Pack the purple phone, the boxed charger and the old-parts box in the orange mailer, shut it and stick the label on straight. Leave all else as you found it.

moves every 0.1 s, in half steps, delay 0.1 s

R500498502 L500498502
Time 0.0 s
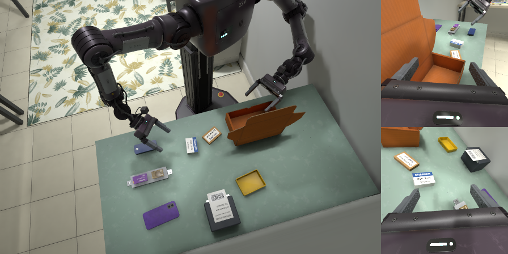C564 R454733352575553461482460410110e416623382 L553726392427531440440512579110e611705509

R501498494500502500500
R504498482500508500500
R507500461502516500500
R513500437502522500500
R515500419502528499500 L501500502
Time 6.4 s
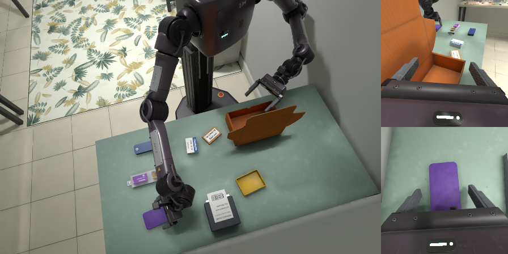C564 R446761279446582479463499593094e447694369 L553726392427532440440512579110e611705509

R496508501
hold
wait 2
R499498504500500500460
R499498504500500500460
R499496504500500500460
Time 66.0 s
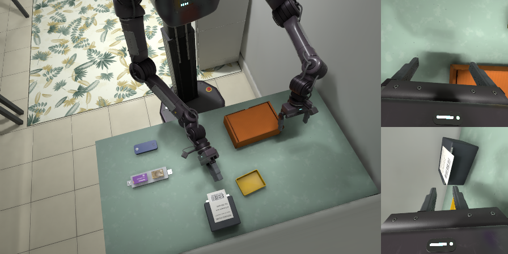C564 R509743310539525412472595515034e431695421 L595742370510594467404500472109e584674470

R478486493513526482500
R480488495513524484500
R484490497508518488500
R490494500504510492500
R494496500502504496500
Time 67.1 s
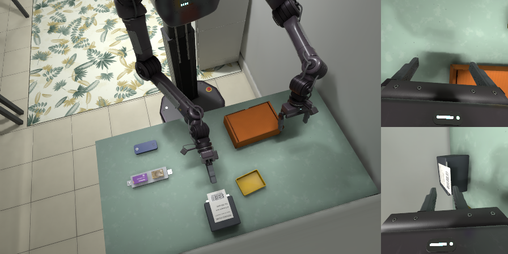C564 R504741307524531408492595530034e437697424 L595742370510594467404500472109e584674470

R505518470500502500494
R505516466
R505512468
R503508472
R503506478
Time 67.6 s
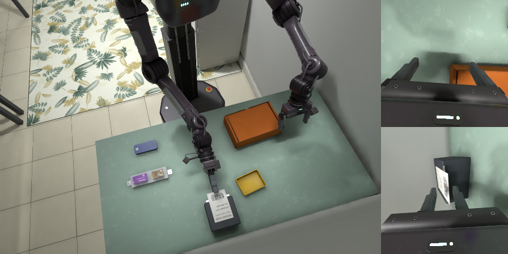C564 R506746298523531408492595530028e447691415 L595742370510594467404500472109e584674470

R502502486
R500500492
hold
hold
hold
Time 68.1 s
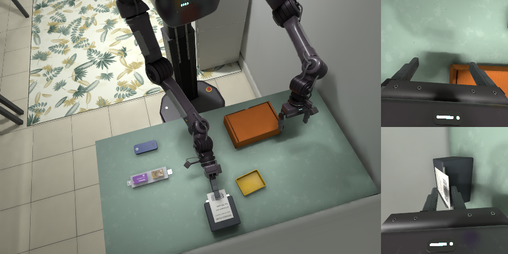C564 R507747295523531408492595530028e451688412 L595742370510594467404500472109e584674470

hold
hold
hold
R496496504
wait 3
R496496504500500500472
hold
hold
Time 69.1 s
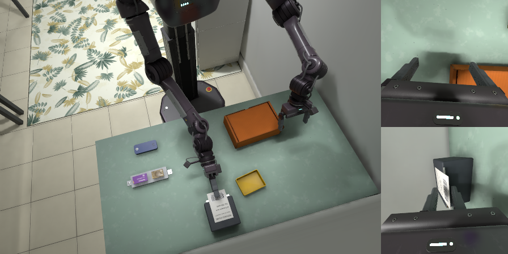C564 R506747295523531408492595530028e450688413 L595742370510594467404500472109e584674470

R498496502
hold
hold
hold
hold
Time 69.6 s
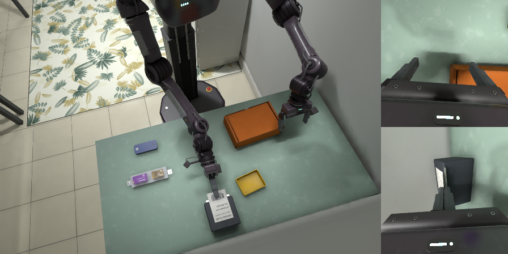C564 R506746295523531408492595530000e450688413 L595742370510594467404500472109e584674470

R498498504 L494496500500502500496
R498492506 L484494497498506500500
R496480510 L468488493494512500483
R494466512 L450482490492518500500
R494458514 L434478486490524500482
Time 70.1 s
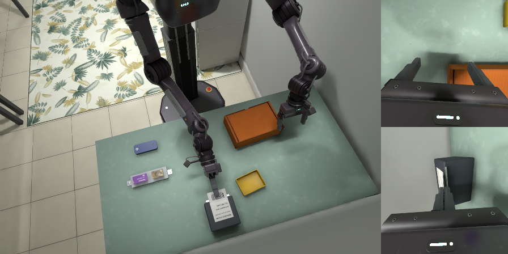C564 R506744296523531408492595530000e446691415 L590740368507593464402499478092e584674471

R496452514 L421480481490530500500
R496448514 L417480479490532502481
R496448514 L415480477488532502500
R496450514 L417482479488532500483
R496456514 L417482481488530500500e482510487
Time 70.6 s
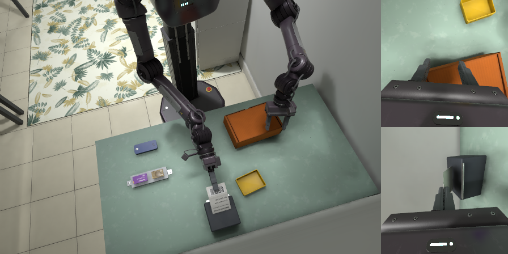C564 R505732299523531408492595530000e439694419 L571735363496589455400498504060e583675470

R496466510 L417480479488530502493
R498476508 L417482479488532502500
R498486504 L427482480488530500500
R498494502 L435484484490528502500
L450486488492522502500
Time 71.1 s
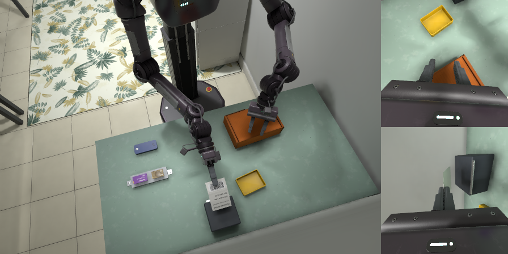C564 R505724301523531408492595530000e435695420 L548731357482584449406500533039e579677467

L466488491494514500500
L482492497
L494496502500502500500
hold
L500500502
